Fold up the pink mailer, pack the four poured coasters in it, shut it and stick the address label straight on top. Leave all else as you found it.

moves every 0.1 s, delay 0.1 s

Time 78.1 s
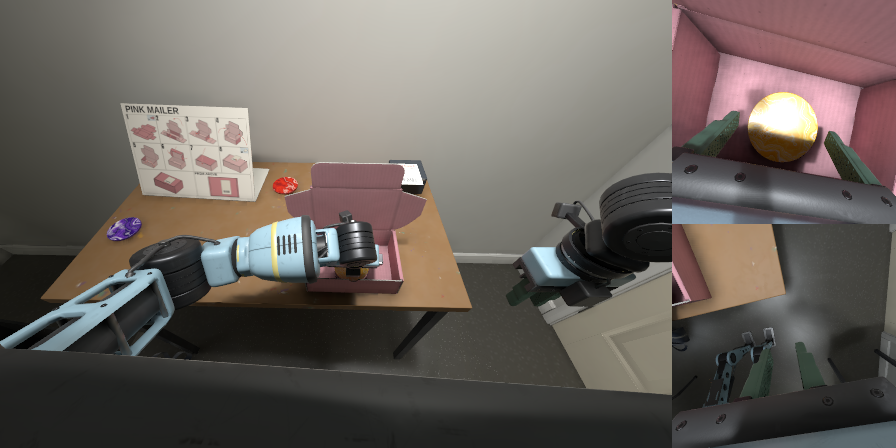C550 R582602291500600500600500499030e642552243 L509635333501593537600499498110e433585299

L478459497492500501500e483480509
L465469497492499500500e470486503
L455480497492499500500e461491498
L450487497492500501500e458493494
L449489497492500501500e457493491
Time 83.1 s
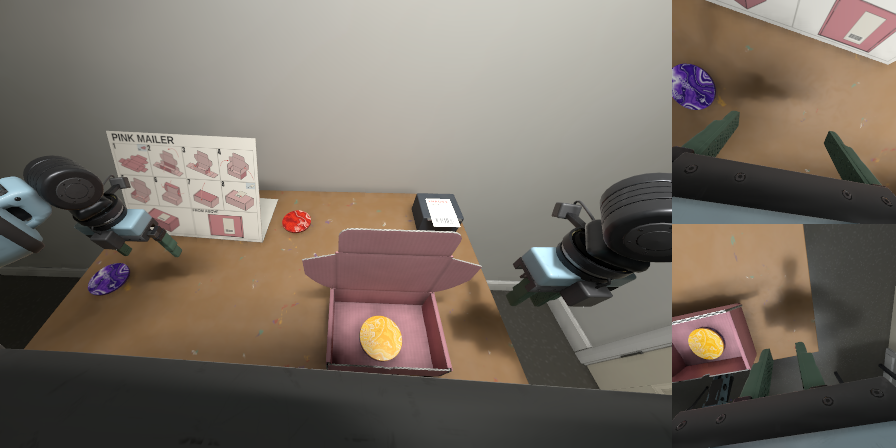C550 R582602291500600500600500499030e642552243 L390616325501600506600499497110e359558252

L448511498503500500500
L447511498503500500500
L447511498504500500500
L448512497504500500500
L451514497503500501500
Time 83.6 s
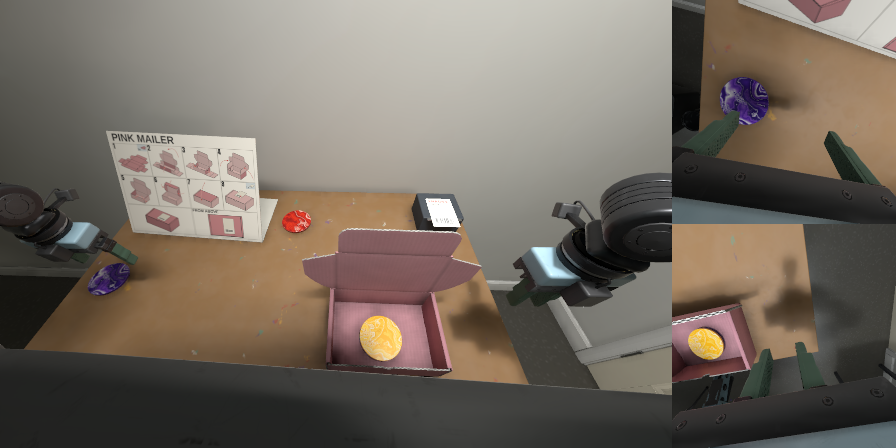C550 R582602291500600500600500499030e642552243 L361622324501599513600499497110e355551242

L464527498503500501500
L480538499
L492528500501500500500
L498509500
hold
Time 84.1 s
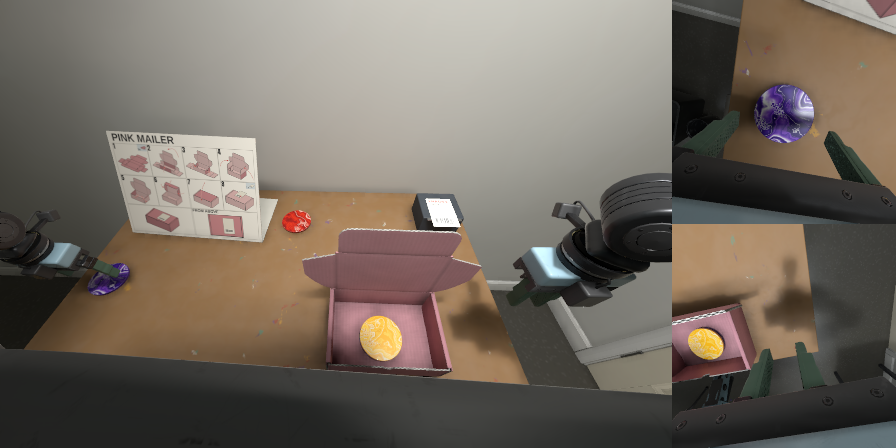C550 R582602291500600500600500499030e642552243 L345636323501599517600500497110e356555243

hold
L501515504
L502529507e505515513
L502531505
L501522502
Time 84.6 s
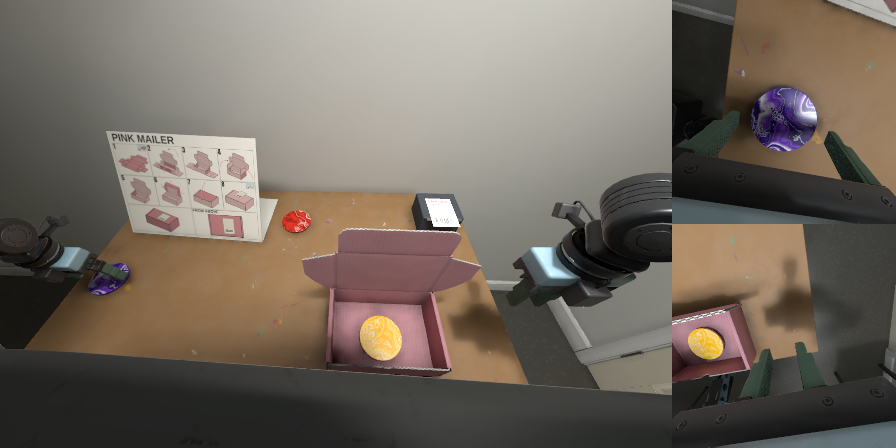C550 R582602291500600500600500499030e642552243 L345642324501599517600500497110e357558245

L500512499
L500504500
hold
L500503500500500500474
hold
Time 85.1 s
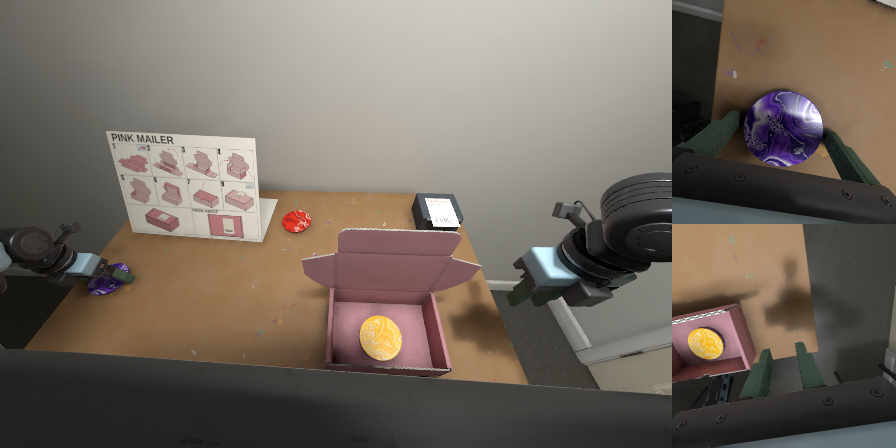C550 R582601291500600500600500499030e642552243 L345648325500598517600500497110e358561247

hold
hold
L500499500
L500481500
L499463501
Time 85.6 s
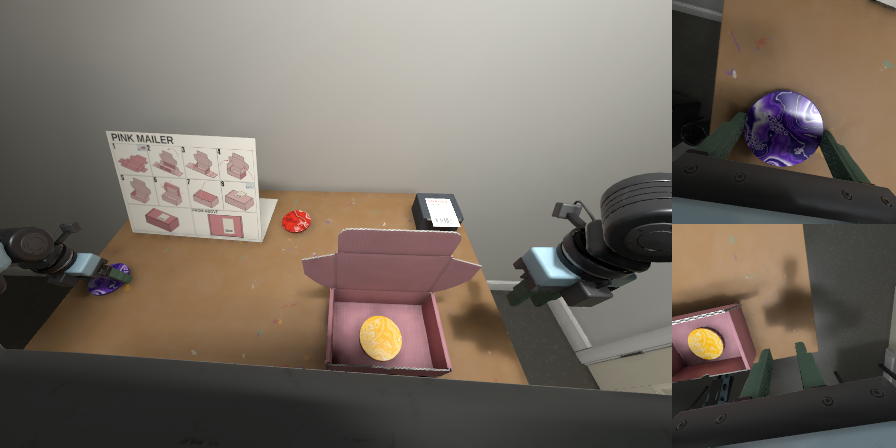C550 R582601290500600500600500499030e642552243 L345647324500599517600500497093e357559246

L499469500
hold
L501500500
hold
L501496500
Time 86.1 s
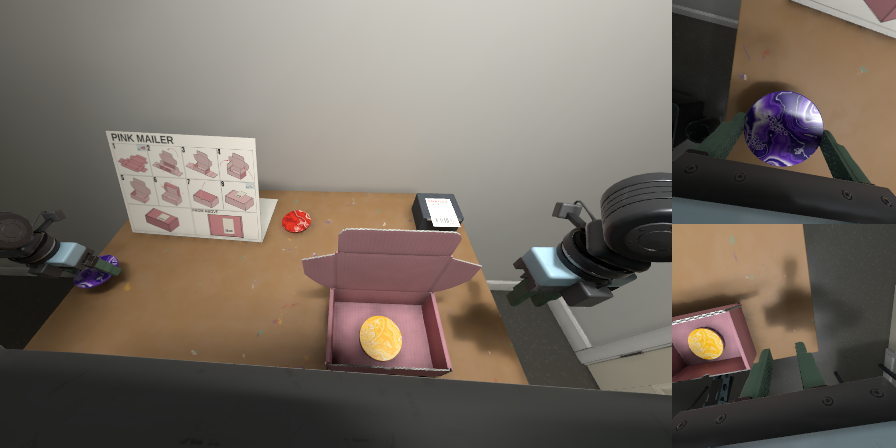C550 R582601291500600500600500499030e642552243 L345637325500598517600500497093e356556244

L503478499
L509462498
L526468494
L543487489
L550498488
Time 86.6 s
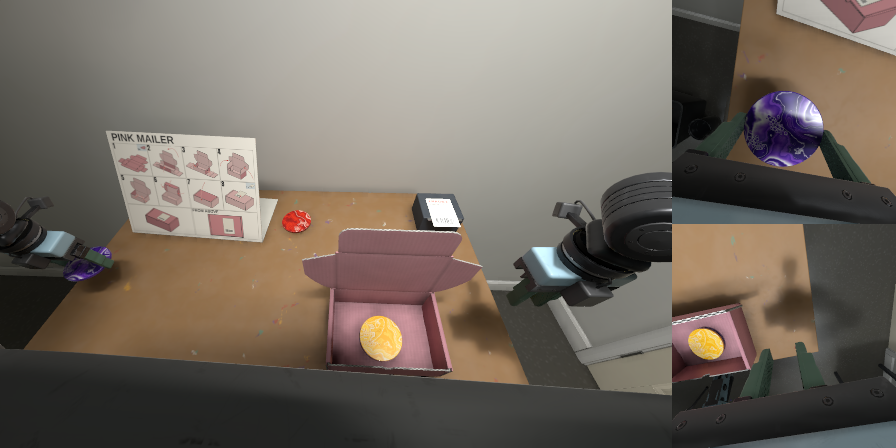C550 R582601291500600500600500499030e642552243 L351626324500598518600501497093e355550240

L552501488
L552501487
L552501487
L552502487
L552502488500500499500
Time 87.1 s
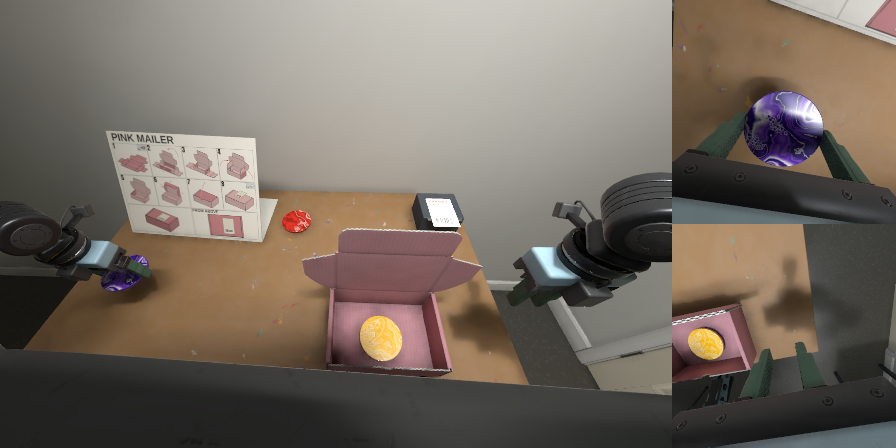C550 R582601291500600500600500499030e642552243 L379625317500598518600501497093e354548238

L551501488
L552500488
L552499488e506517519
L552499489e509521523
L552497490499501499500
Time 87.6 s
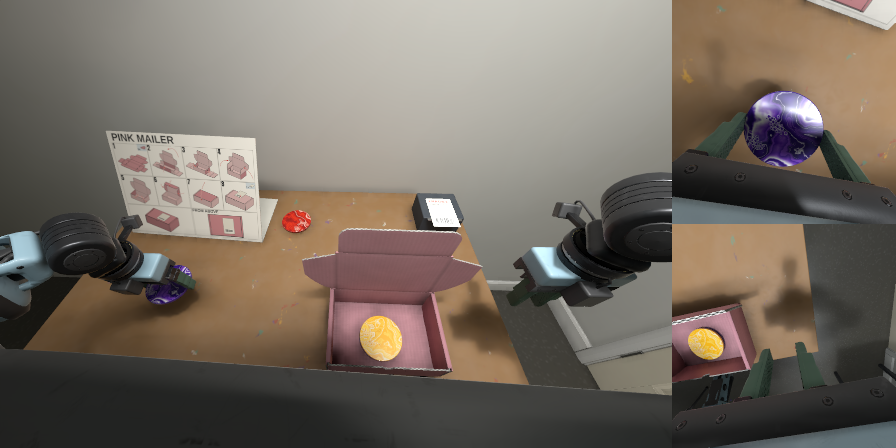C550 R582601291500600500600500499030e642552243 L410626310500598518600501497093e358558248

L552498490
L553497490
L552497490
L552497490
L552497491e535528537
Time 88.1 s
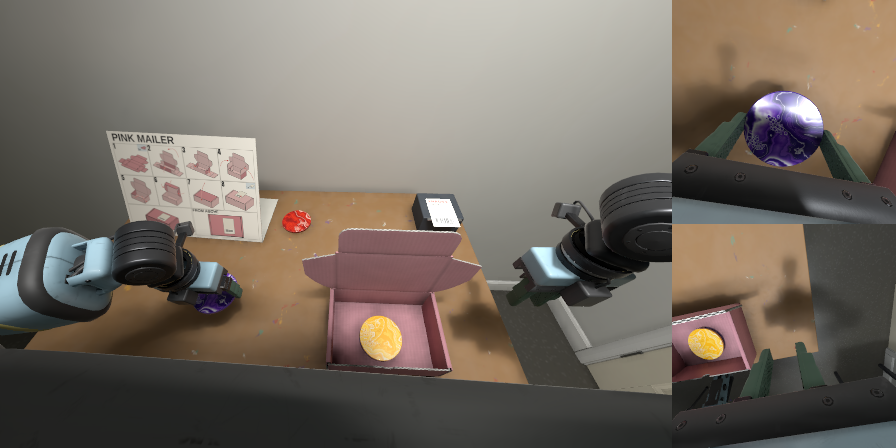C550 R582602291500600500600500499030e642552243 L436625305501599517600500496093e367572262

L552497490e540525537
L552497490
L552496490e548517535
L552496490e548501539
L552496489e548488540
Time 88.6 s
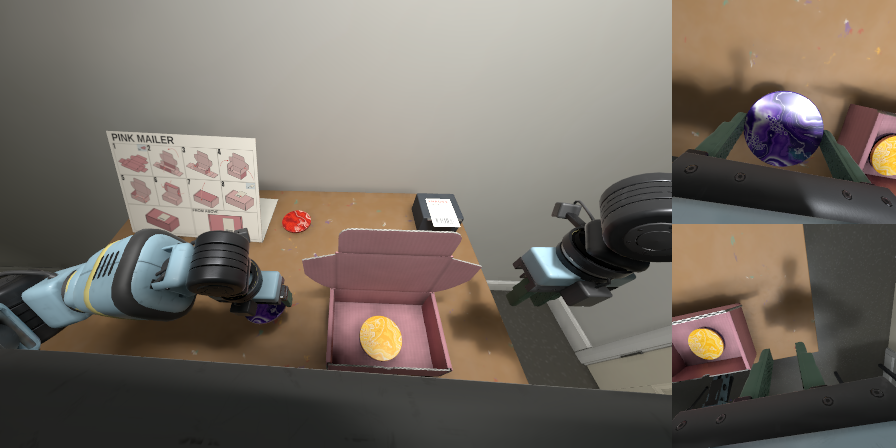C550 R582602291501600500600499499030e642552243 L467623299501598517600500497093e395585286

L551496489e550482538
L551495489e552477535
L551495489e555481528
L550495489e556484519
L551495489e556486513
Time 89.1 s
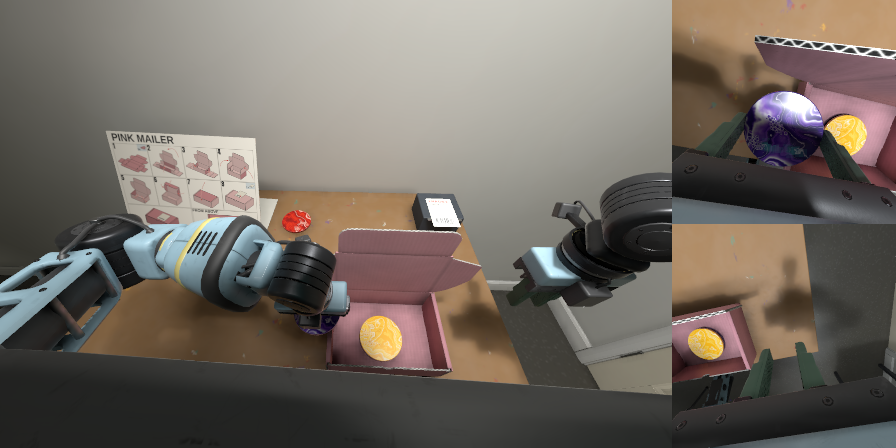C550 R582601291500600500600500499030e642552243 L493621294500598518600500497093e418576301

L552495489e556491507
L550499490e553499500
L542514492
L532530494
L517543498
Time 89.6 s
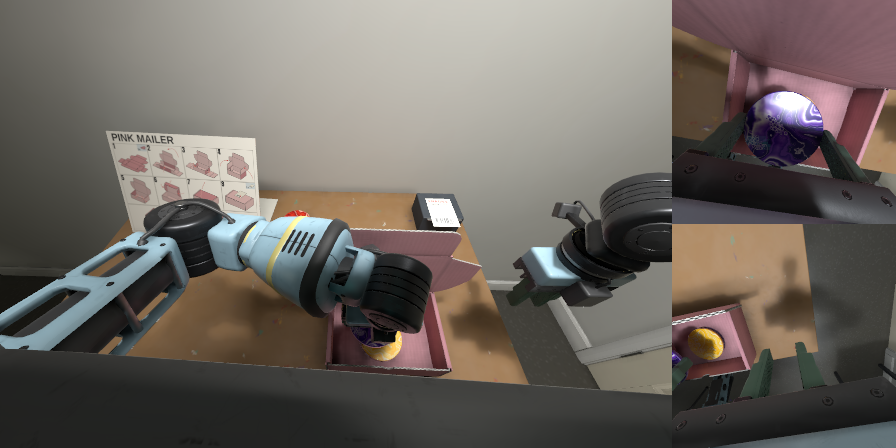C550 R582601291500600500600500499030e642552243 L520622289500599517600500497093e447574304

L506546501
L500530502
L498511501
L499501500
Le501496501
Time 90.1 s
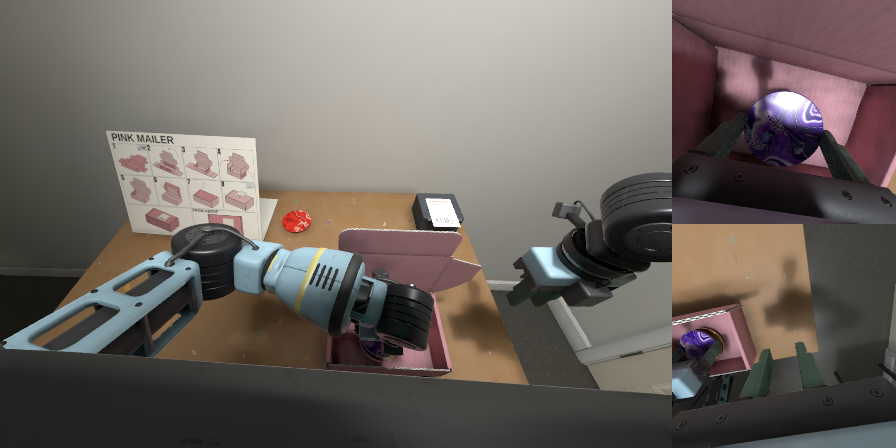C550 R582601291500600500600500499030e642552243 L524639289501599517600500497093e450582299

hold
hold
L500507500
L500511500
L500508500
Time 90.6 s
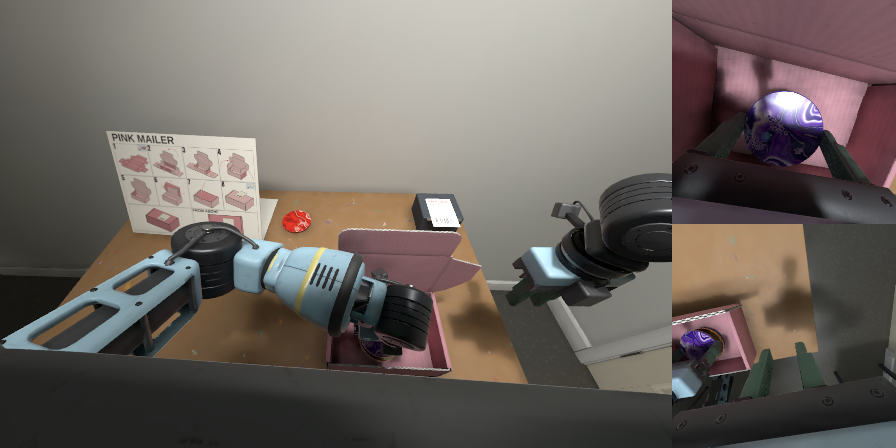C550 R582602291500600500600500499030e642552243 L524640289501599517600500497093e450582300

L500503500500500500517
hold
hold
hold
hold
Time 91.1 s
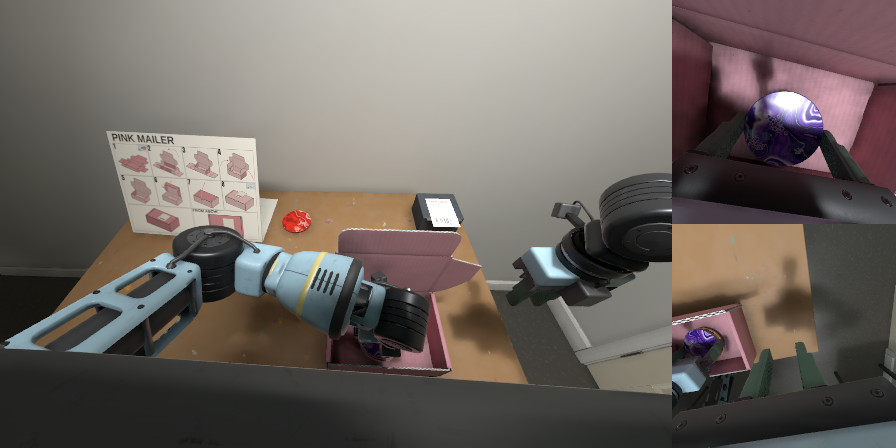C550 R582602291500600500600500499030e642552243 L524642289501599517600500496093e450583299

hold
L500496500
L499477499
L498457499
L493449501e498476511
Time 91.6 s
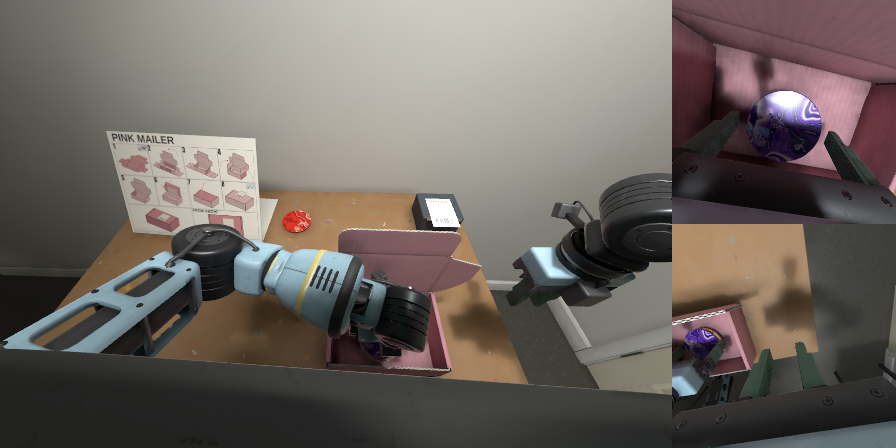C550 R582602291500600500600500499030e642552243 L524638289501599517600500497110e450582300

L486451503e491472513
L475457507e480465515
L465463509500500501500e469466513
L460467511501498501500e463465510
L459469512502496501500e461463507
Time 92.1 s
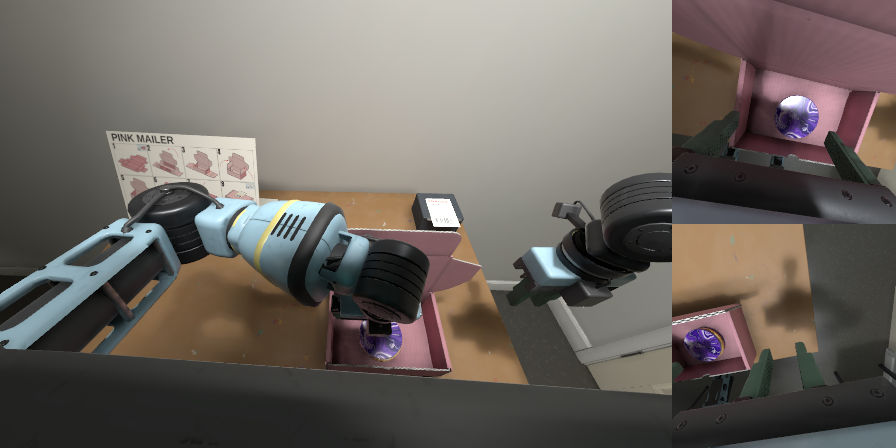C550 R582602291500600500600500499030e642552243 L514613291501598518600500496110e441566307

L459469513502495501500e460470502
L458469513503495501500e458468499
L458470514503495501500e457464495
L459471516502495501500e455470491
L462475523502496501500
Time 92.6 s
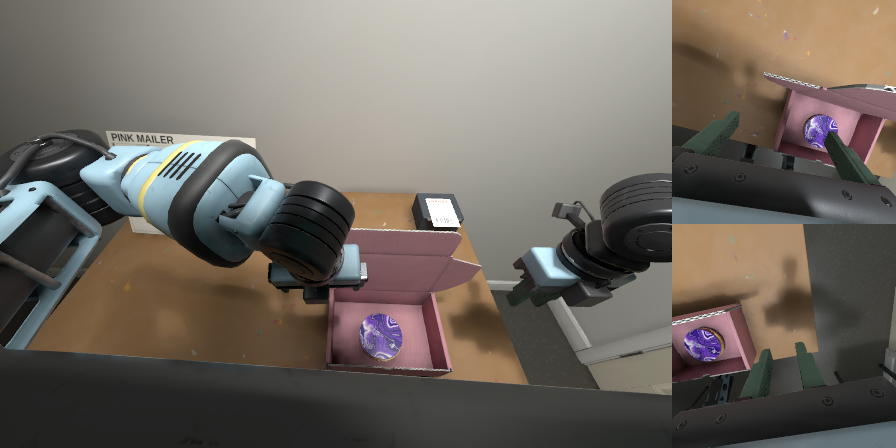C550 R582602291500600500600500499030e642552243 L491596297499597523600500505110e418547307

L464482531503496501500
L468489540503495501500
L473497546503495501500
L479505548503495500500
L484512548503495500500
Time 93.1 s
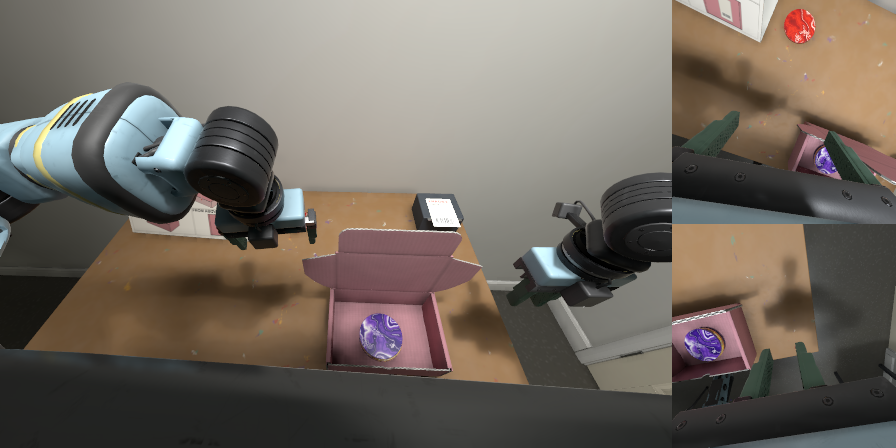C550 R582601291500600500600500499030e642552243 L472587316496596527599501513110e399542300

L489520548503496501500e499507499
L494526546503496501500
L499530544504495501500
L501533543504495500500
L501533543503496500500
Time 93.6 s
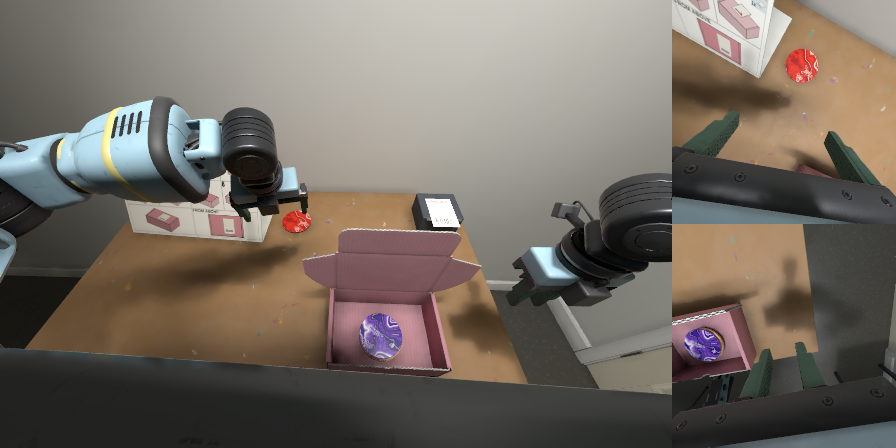C550 R582602291500600500600500499030e642552243 L466600343492595531597501523110e400550301

L500533542503496500500
L501533542504496500500
L502533542504496501500
L502533542
L502535539
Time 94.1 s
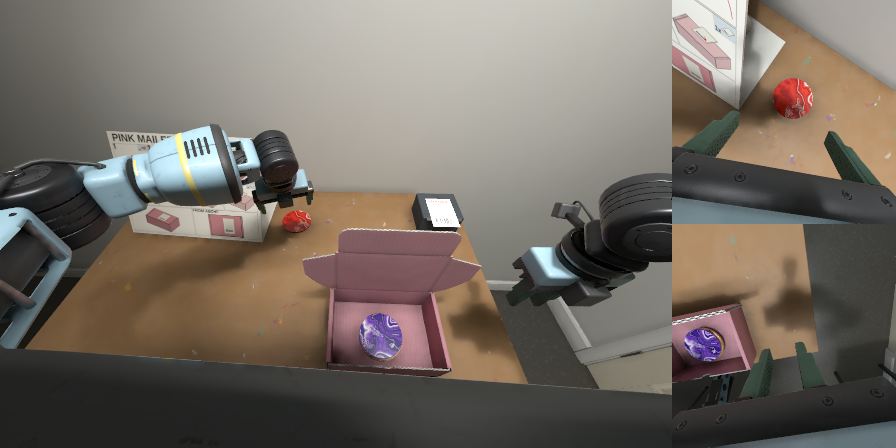C550 R582602291500600500600500499030e642552243 L466616365488593535595500530110e409557303

L502541528
L502544515
L502531506
hold
hold
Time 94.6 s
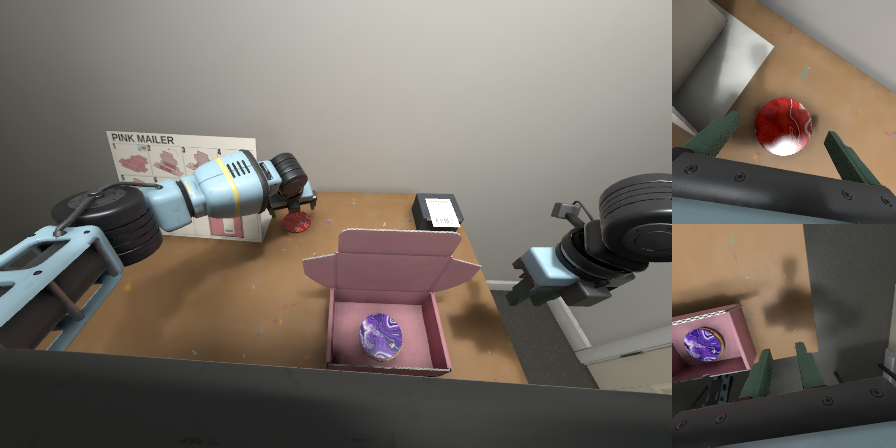C550 R582602291500600500600500499030e642552243 L466635377488593535595501531110e420568304

hold
hold
hold
L502515499e504504500
L503529498e509511499
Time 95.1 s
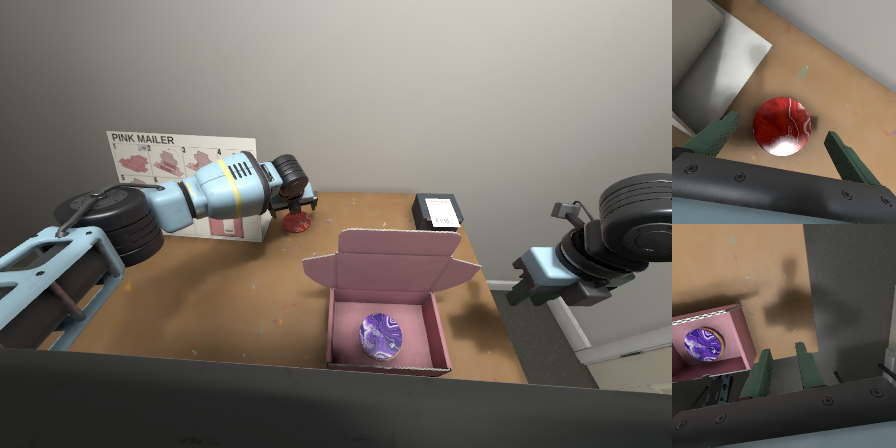C550 R582602291500600500600500499030e642552243 L466636378488593536595500531110e420568304

L503531498
L501522500
L500513499
hold
hold
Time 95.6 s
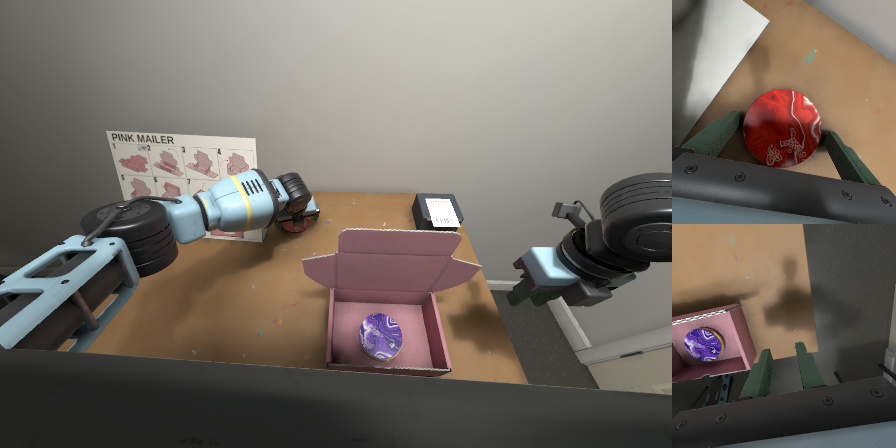C550 R582601291500600500600500499030e642552243 L467648377488593536595500531110e424573304

L499502500500500500474
hold
hold
hold
L499499500
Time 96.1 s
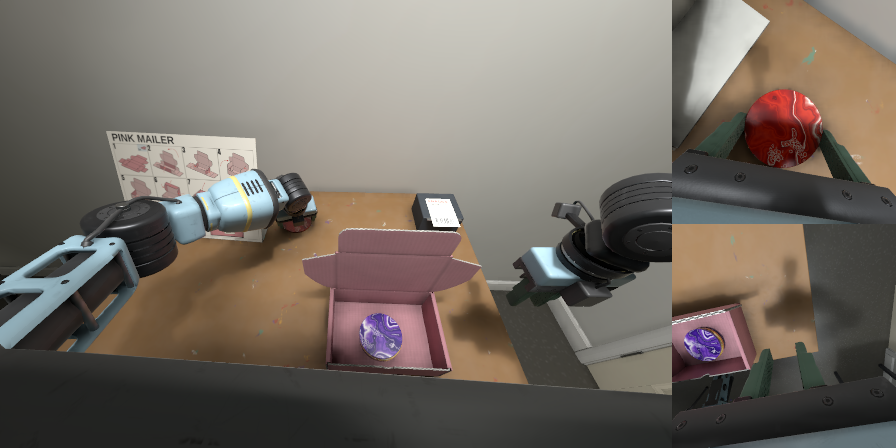C550 R582602291500600500600500499030e642552243 L467648377488592536595500531093e424573304

L499480500
L500462500
L501469500
hold
hold
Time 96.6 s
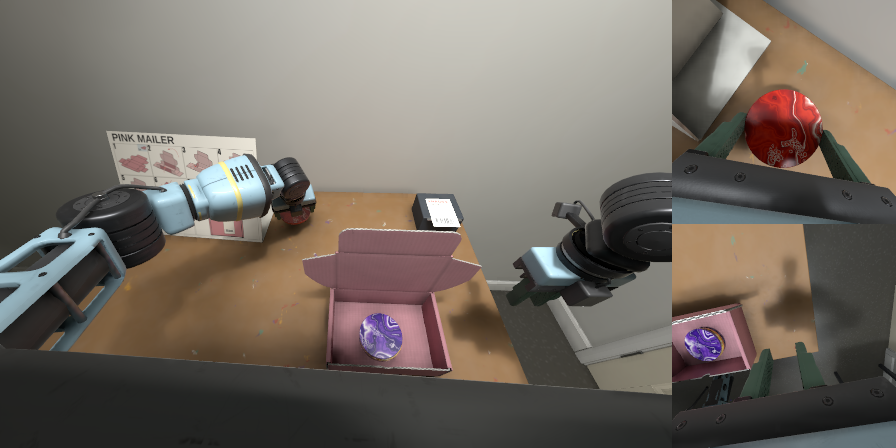C550 R582602291500600500600500499030e642552243 L467637377488593536595500531093e420568305

L500500501
L500496500
L500479498e494487502
L500462494e488478503
L499461481
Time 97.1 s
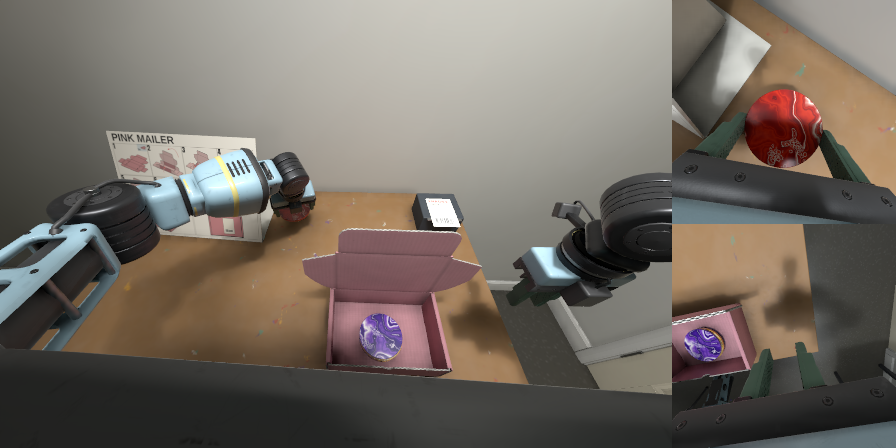C550 R582601291500600500600500499030e642552243 L467631376488592536595500531093e419566305

L496472467
L486478463
L476480465
L469481469e460488484
L466480472499499500500e461486482
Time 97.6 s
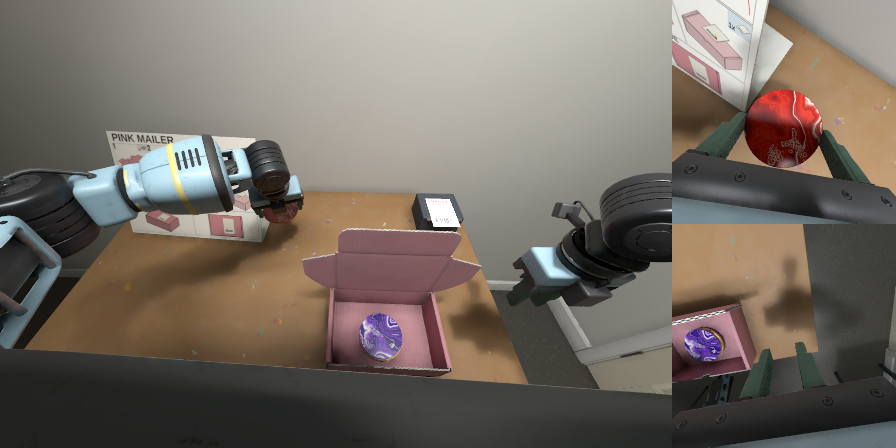C550 R582602291500600500600500499030e642552243 L460616359489592537595500530093e403559301

L467475474e464485480
L471470474
L473466475
L476470477499500500500
L485480486
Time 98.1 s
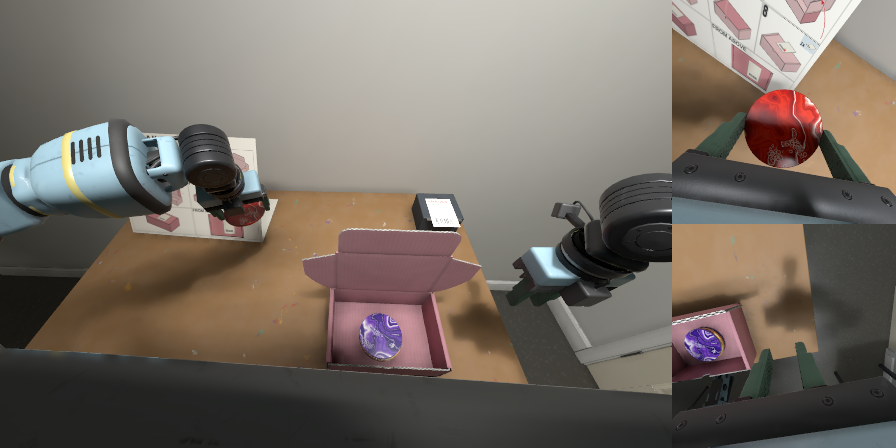C550 R582602291500600500600500499030e642552243 L444601345488592536595500531093e384551290

hold
hold
hold
B499499500
B493496501
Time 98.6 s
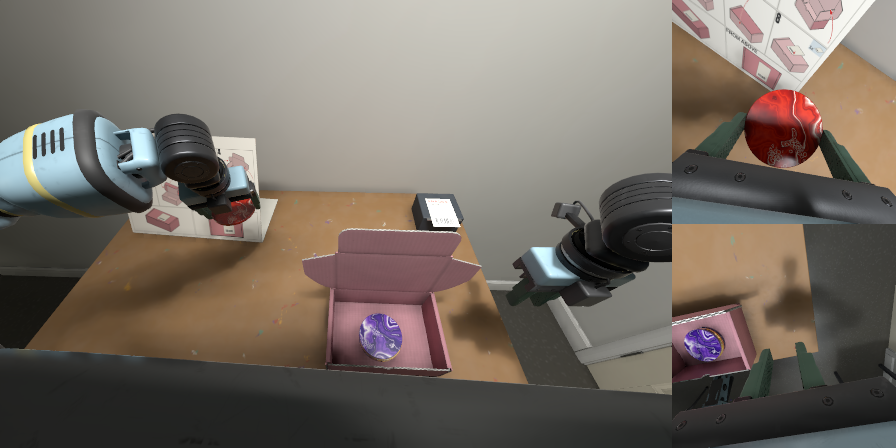C550 R582602291500600500600500499030e642552243 L441598343488593536595500531093e380549287

B482489502
B470481504
B460475505
B454471506
B450468507
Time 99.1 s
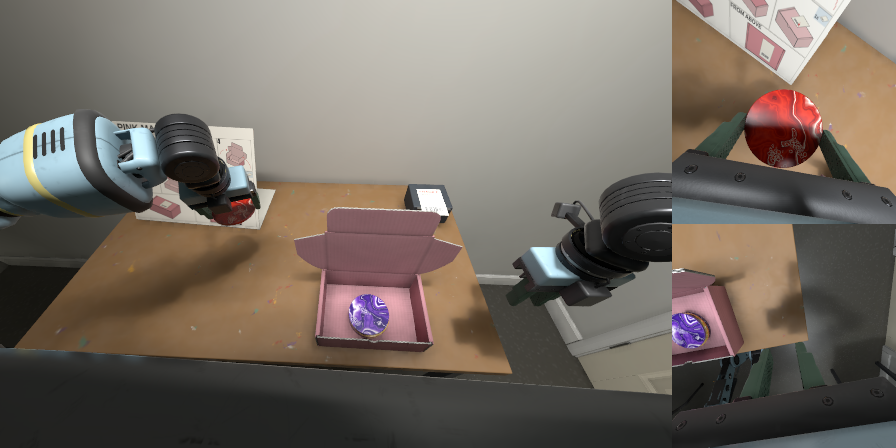C550 R582602291500600500600500499030e642552243 L441598343488593536595500531093e380549287

B451469507
B456472506
B463476505
B473483504
B485491502
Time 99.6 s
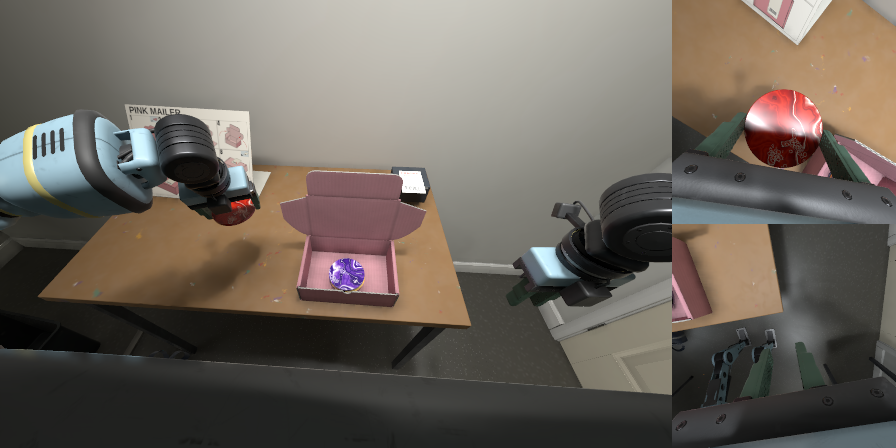C550 R582602291500600501600500499030e642552244 L441597343488593536595500531093e380549288

hold
hold
hold
hold
hold
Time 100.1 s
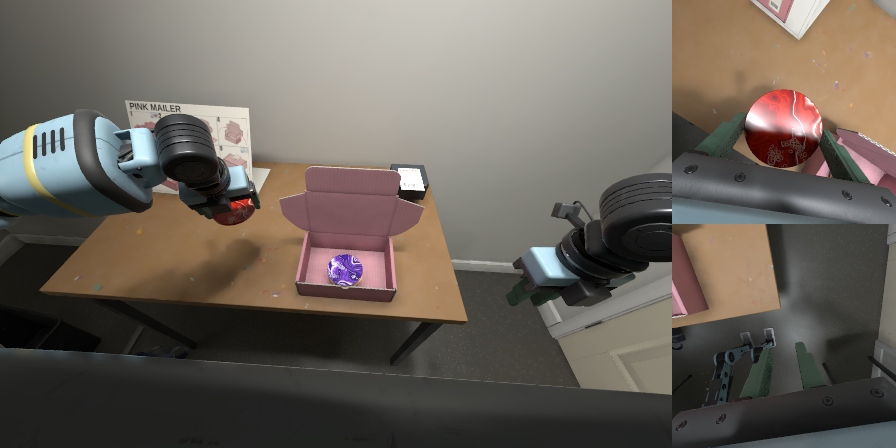C550 R582602291500600500600500499030e642552243 L441598343488593536595500531093e380549287

hold
hold
hold
hold
hold
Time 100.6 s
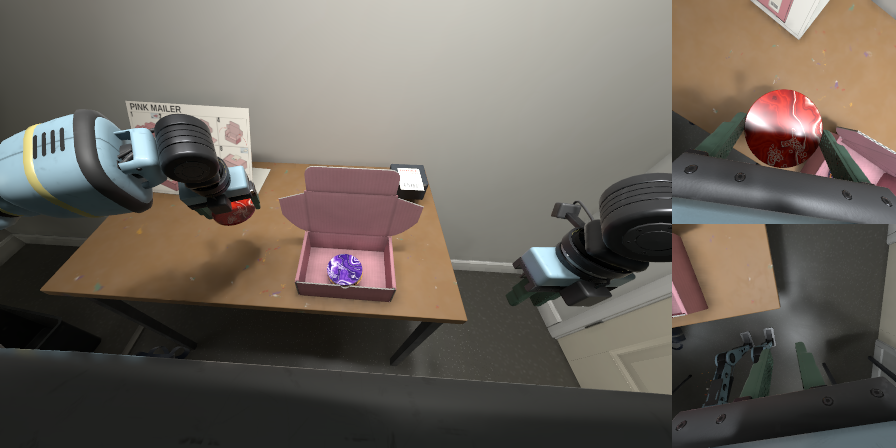C550 R582602291500600500600500499030e642552243 L441598343488593536595500531093e380549287

L503480499500503500500
L509466497500507500500
L521484491500508500500
L532515486500508500500
L538529485500508500500e518511515
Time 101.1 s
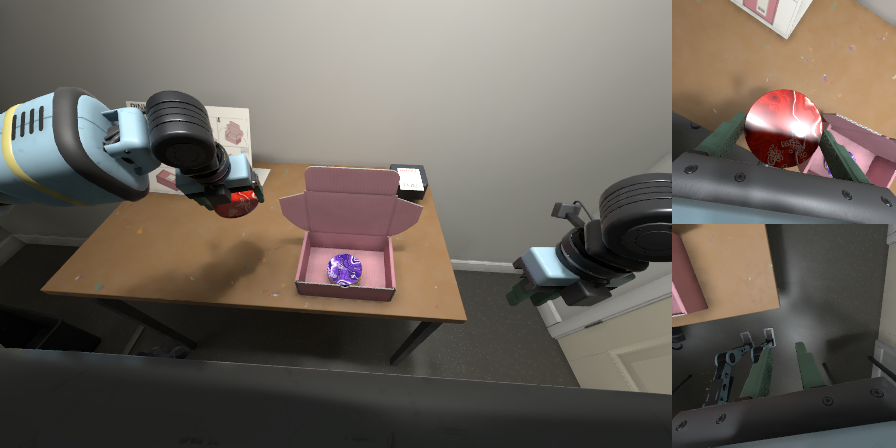C550 R582602291500600500600500499030e642552243 L450593339492593537598500520093e383547290

L538530486500508500500
L539527487500508500500
L541525488500508499500
L544522490500508499500
L546518492500508500500e536510517
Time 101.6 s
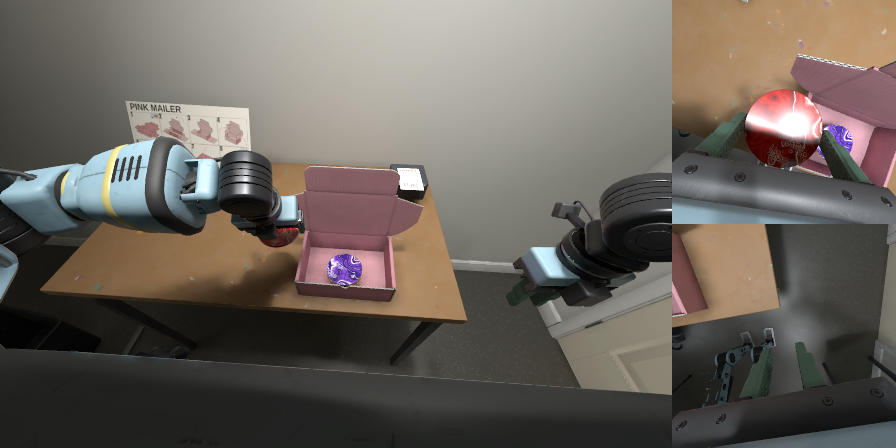C550 R582602291500600500600500499030e642552243 L472607333498593538600500505093e398555299

L547515493500508500500e539507517
L547515494500508500500e540509514
L547515494500506500500e542511512
L546515495500503499500e543510509
L539525496
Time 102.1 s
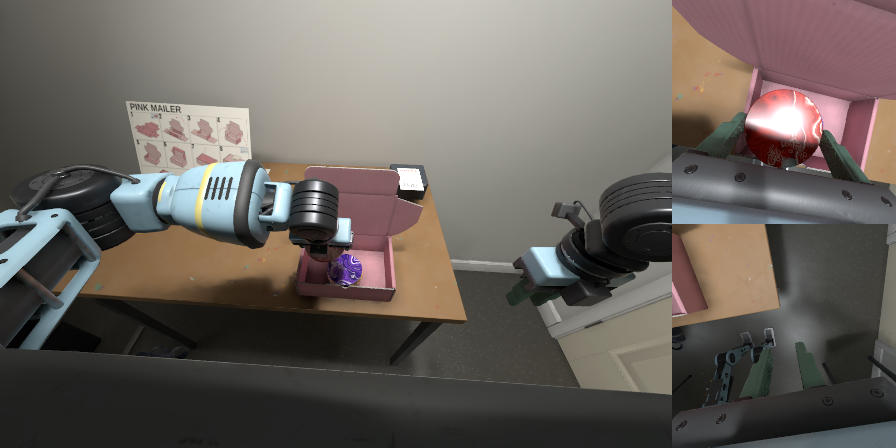C550 R582602291500600500600500499030e642552243 L498616330502593537600500494093e420560306

L530534498
L517543500
L505544502
L500534501e503515496
L499520500
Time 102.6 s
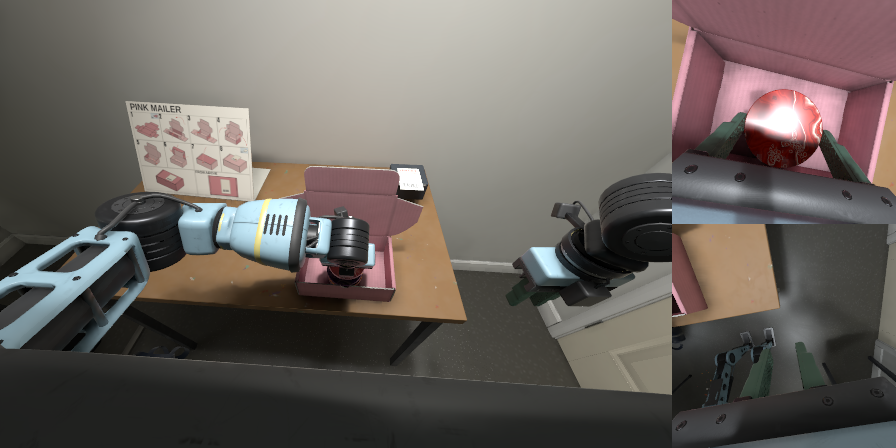C550 R582602291500600500600500499030e642552243 L506637330502593537600500494093e430572305

L500508500
L499503500500501500517
hold
hold
L500500500
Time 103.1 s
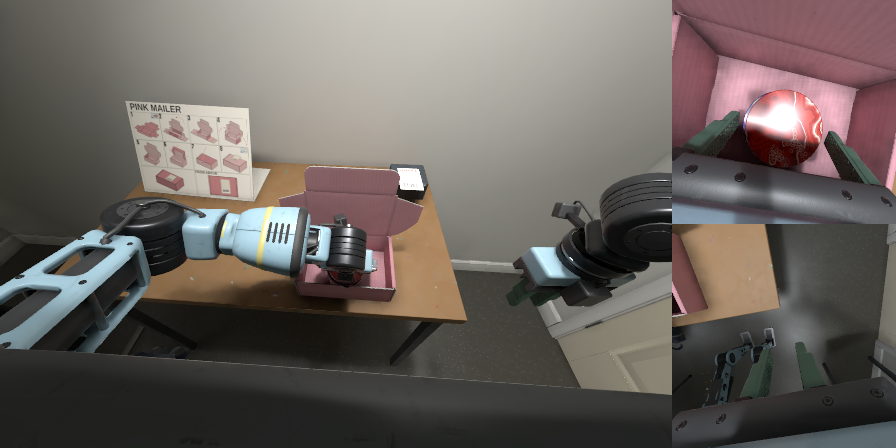C550 R582602291500600500600500499030e642552243 L506639330503593537600500493110e430573304

L500498500
L499489500
L497479500
L496475500
R498498502500500500470 L497475501500502501460
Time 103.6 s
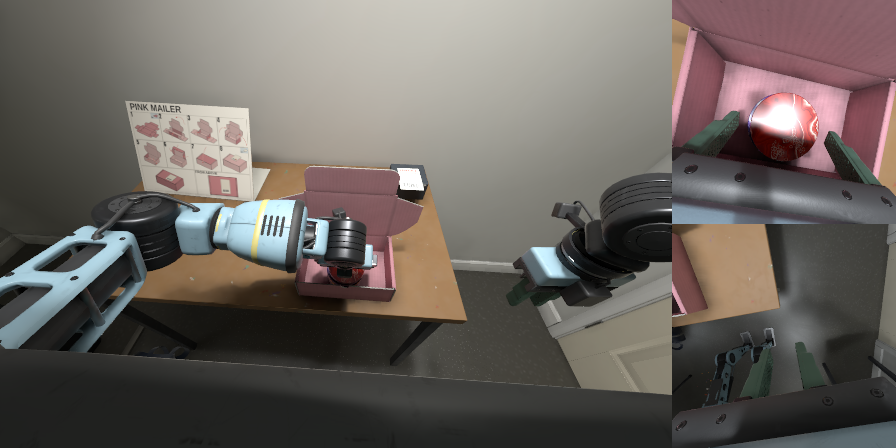C550 R582602291500600500600500499030e642552243 L505631330503593537600500493110e428569305

R487487513 L496475501501513506460e497478505
R475475526 L493476499502525511460e495472506
R469469532502501500500 L486480498502530513460
R469470532503501500500 L481486497501531514460
R469469531503501500500 L478490496502532514460
